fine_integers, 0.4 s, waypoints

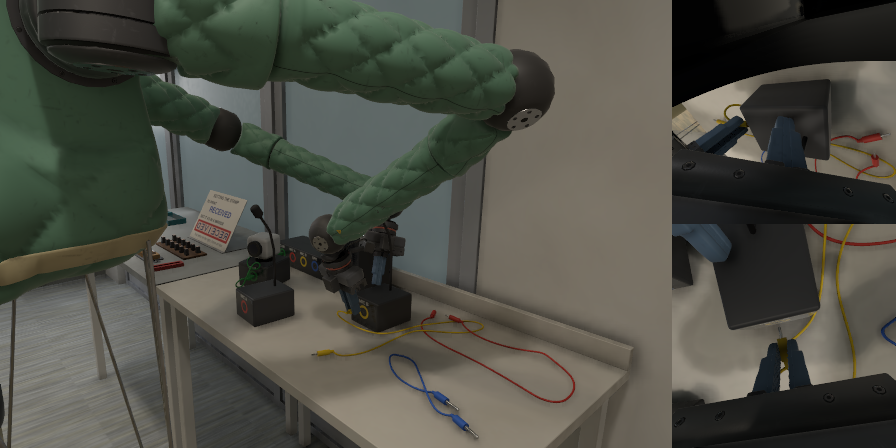R 651 16 63, 35 -1 -94, -4 -100 0, 11. L 764 48 95, -37 -19 -91, 85 -47 -25, 0. Base. Camera -88 -784 539, 63 74 -24, 76 -65 0
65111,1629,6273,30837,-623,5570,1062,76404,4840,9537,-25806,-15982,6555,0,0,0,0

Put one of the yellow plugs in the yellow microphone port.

65204,1780,4917,30879,-728,5728,27,76317,4778,8886,-25829,-15982,6525,0,-2,-6,-1
